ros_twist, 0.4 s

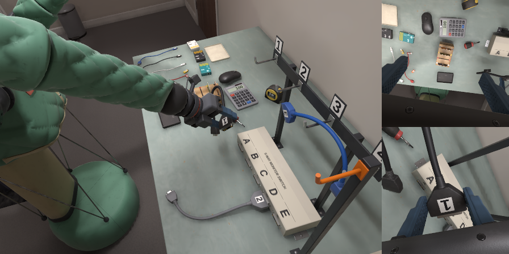R 777 -318 199, 70 8 -71, 70 -24 67, 54. L 898 8 473, 0 0 -100, 0 -100 0, 110. Camera 652 -833 775, 2 67 -74, 98 -17 -12

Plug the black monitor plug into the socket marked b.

right_twist: {linear: {x: -0.017, y: -0.043, z: -0.020}, angular: {x: -0.57, y: 0.28, z: 0.30}}
right_gripper: {position: 0.041}
left_twist: {linear: {x: 0.000, y: -0.001, z: 0.000}, angular: {x: 0.00, y: 0.00, z: 0.00}}
left_gripper: {position: 0.110}
